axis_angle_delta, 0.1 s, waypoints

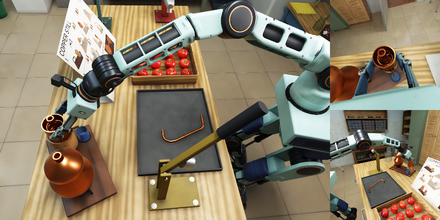R 842 267 966, 62 25 -74, 37 -93 0, 65. Base. Camera 479 588 1597, 5 -58 -81, -98 -17 6

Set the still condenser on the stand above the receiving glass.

position: 0.0 -0.1 -0.2; rotation: -0.91 0.17 0.39 0.5; gripper: 5.7
base: 0.0 0.0 0.0
